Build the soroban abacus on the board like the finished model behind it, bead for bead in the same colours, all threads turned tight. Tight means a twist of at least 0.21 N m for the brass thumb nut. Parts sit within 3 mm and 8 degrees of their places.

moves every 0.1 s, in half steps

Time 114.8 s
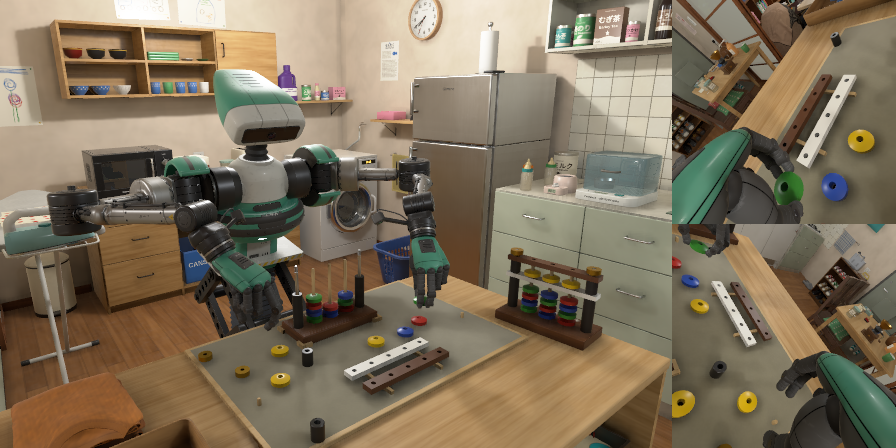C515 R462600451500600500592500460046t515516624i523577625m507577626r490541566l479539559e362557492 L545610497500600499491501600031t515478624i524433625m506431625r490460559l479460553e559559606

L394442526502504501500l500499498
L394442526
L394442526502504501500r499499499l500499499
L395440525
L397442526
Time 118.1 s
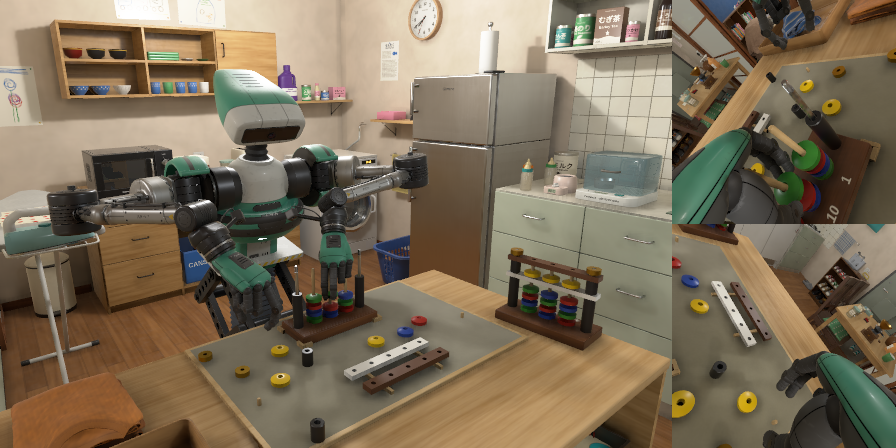C515 R462599451500600500592500460046t515516624i523577625m507577626r490541566l479539559e362557492 L495612510500600500495500600031t515478624i524433625m506431625r490457556l478459551e555555594

Lt500501500i500499500m500499500
Lt500501500i500498500m500498500
Lt500501500i500497500m500497500
L499496502t500502500i500497500m500497500
L499484502t500508500i500490500m500492500r500502503l500501501
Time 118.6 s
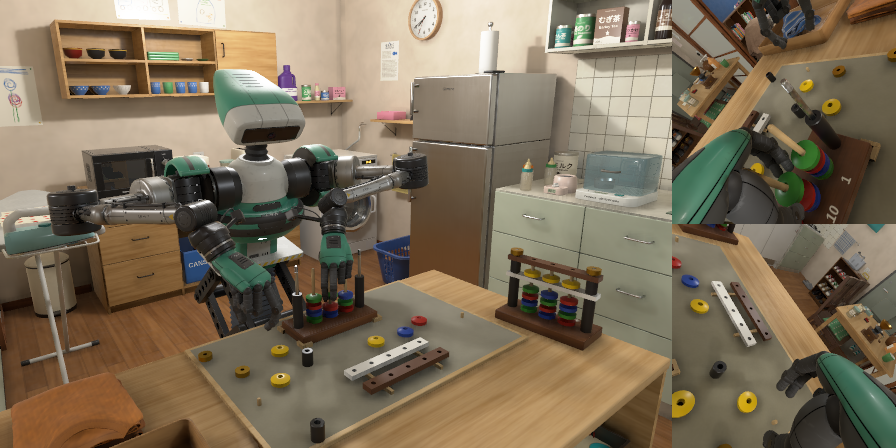C515 R462599451500600500592500460046t515516624i523577625m507577626r490541566l479539559e362557492 L495613510500600500495500600037t515481625i524430625m506428625r490457556l478459551e555555594

L500466500t500506500r500501503l501502505
L500436500t500504500r500502507l500501504
L502412501r500500504l500501503e497458508
L502394501l500500502e494450508
L506394502t500499500r500500502e494452511
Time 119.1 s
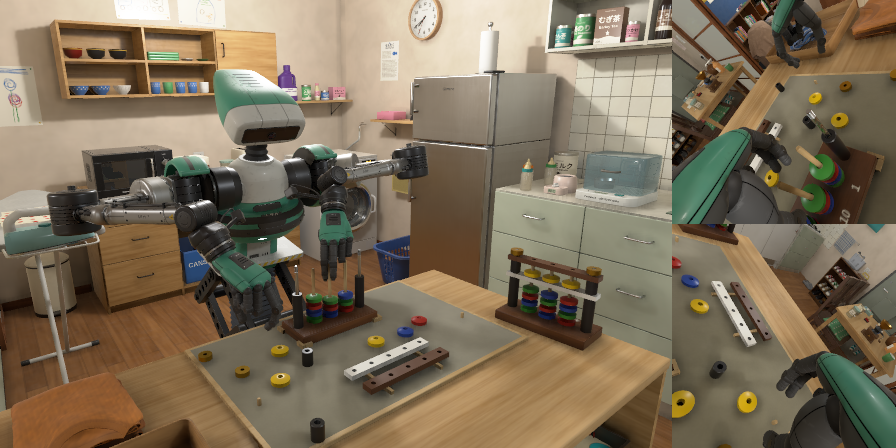C515 R463600451500600500592500460046t515516624i523577625m507577626r490541566l479539559e362557492 L495599510500600500495500600051t515486625i524421625m506421625r490459562l478460555e555548596

L529414501l501500502e502470524
L559440501500498500500r500500502e508486536
L590472499r500500502l500500502
L604498500500498500500l500500502
L610520499r500501501
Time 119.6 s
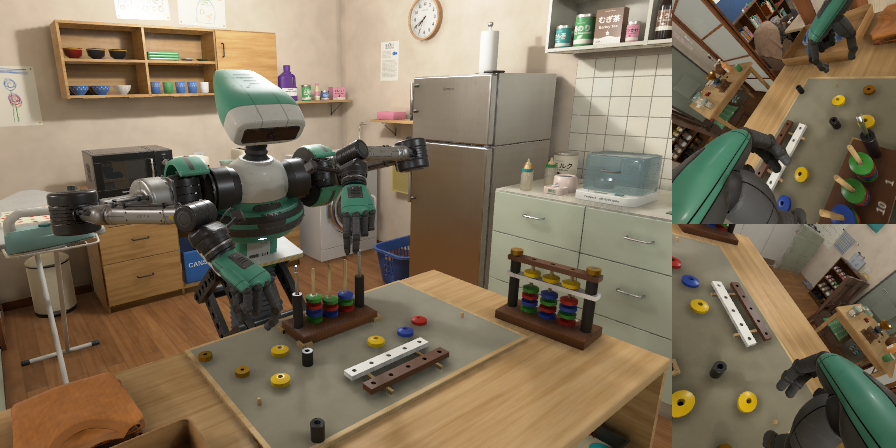C515 R462599452500600500592500460046t515516624i523577625m507577626r490541566l479539559e362557492 L508583510500600499494501600050t515486625i524421625m506421625r490459565l478460558e557546605

L608530498500498500500r500501501
L602546500500496500500
L596556501e508528536
L592566500e506526529
L584572500501498498500e505526524
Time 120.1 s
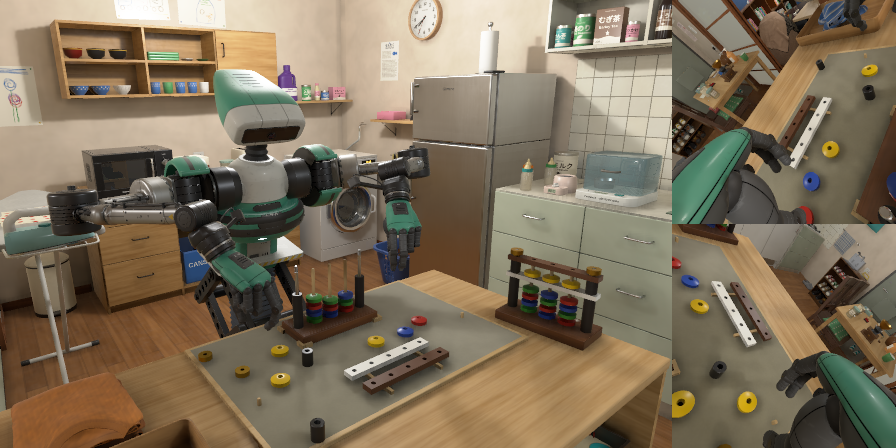C515 R462599451500600500592500460046t515516624i523577625m507577626r490541566l479539559e362557492 L533593509500600500492500600050t515486625i524421625m506421625r490460566l478461559e560553615

L570586499501496498500e504532515
L556594499e503534510
L537594500498498499500e501532506
L522590501e502530501
L510568500e500522497
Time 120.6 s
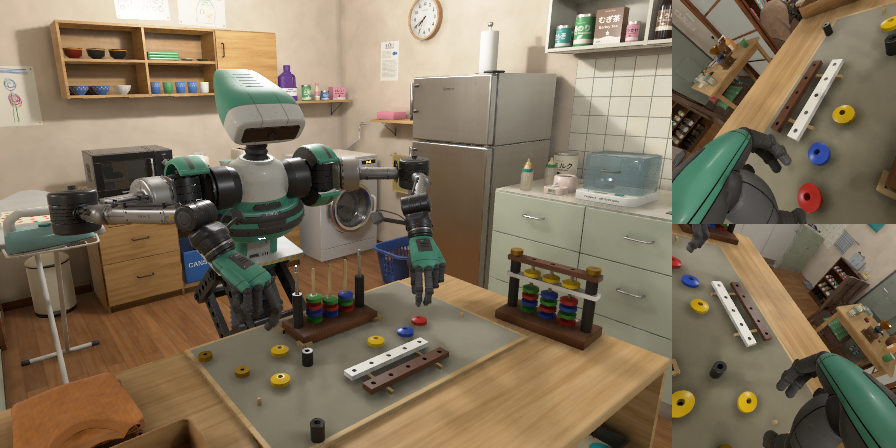C515 R463600451500600500592500460046t515516624i523577625m507577626r490541566l479539559e362556492 L548615509500600500491500600050t515486625i524421625m506421625r490460566l478461559e560561617

L503550500
L498520499
hold
hold
hold
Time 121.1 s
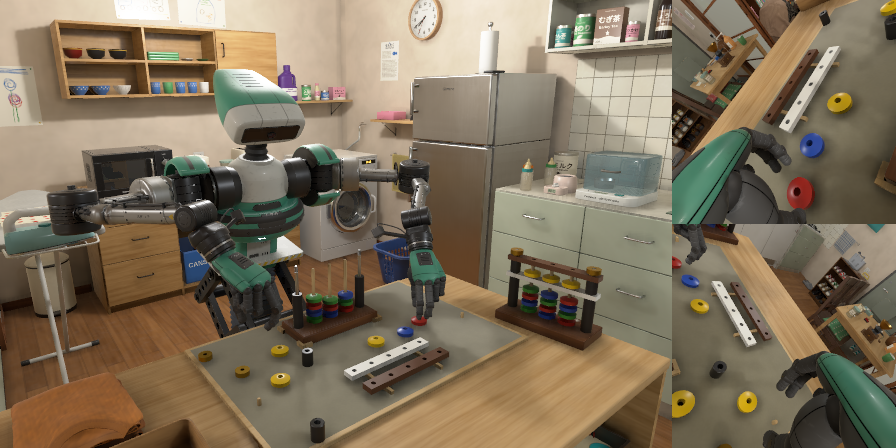C515 R462599452500600500592500460046t515516624i523577625m507577626r490541566l479539559e362556492 L548624509500600500490500600050t515486625i524421625m506421625r490460566l478461559e560563617

L500516503t500497500i500503500m500502500
L499532504t500495500i500505500m500505500
L499538504t500495500i500505500
L499528502t500495500i500505500m500505500
L500516500t500496500i500505500m500504500
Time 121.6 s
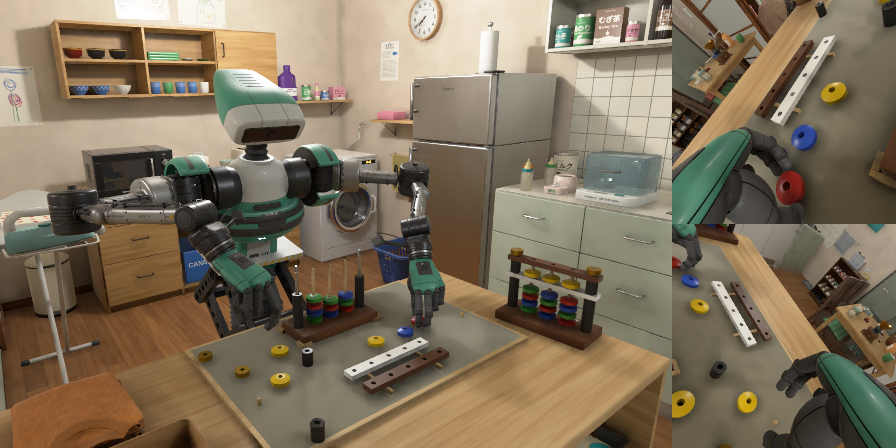C515 R463599451500600500592500460046t515516624i523577625m507577626r490541566l479539559e362556492 L548630510500600500491500600038t515480625i524427625m506427625r490460566l478461559e560565617

Lt500496500i500505500m500504500
Lt500496500i500505500m500504500
Lt500499500i500505500m501504500
Lt500497500i500501500m501500500
L500496500t500491498i499503499m500502499r500500499l501500499
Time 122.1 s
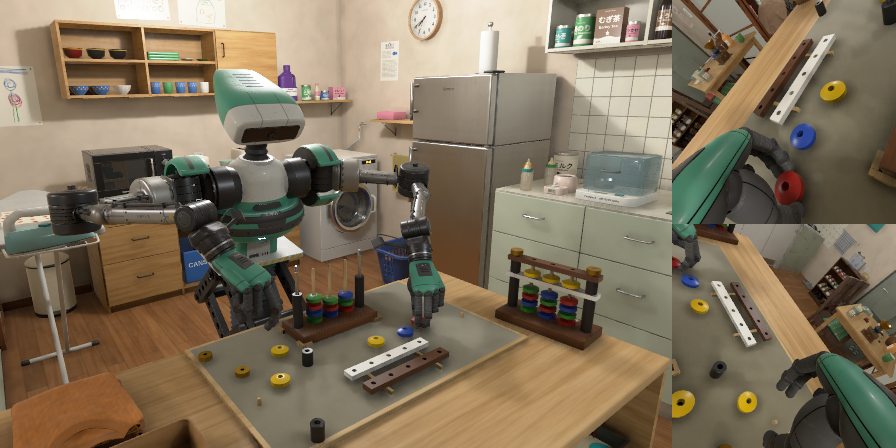C515 R462599451500600500592500460046t515516624i523577625m507577626r490541566l479539559e362556492 L548631510500600500490500600034t515479625i524431626m507430625r490460566l478461559e560566617

L500484500t501485496i499504498m500504498r500500497l501500497
L497466500t501484496i499507498m499507498
L492440501i499508498m500508498r500500497
L483420503r500500497l500500498e502470504
L469406505500502500500l500500498e501464506
